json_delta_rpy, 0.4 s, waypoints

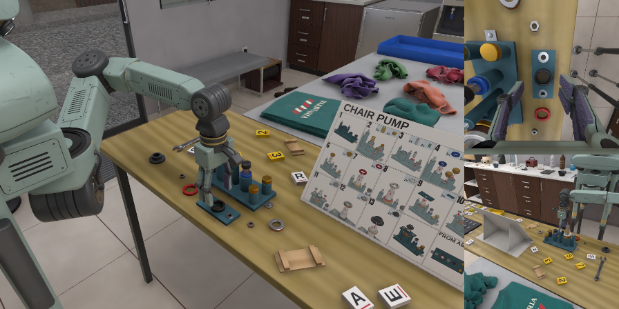R 533 -84 65, 0 0 -100, -100 -1 0, 64. Base. Camera 107 -588 598, 58 61 -54, 71 -70 -2

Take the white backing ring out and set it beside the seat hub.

{"arm": {"position": {"x": 72.2, "y": 56.4, "z": 126.3}, "rotation": {"roll": 0.0, "pitch": 0.0, "yaw": 0.1}, "grip": 0.49}, "base": {"forward": 0.1, "left": 0.1, "turn_left": 0.0}}
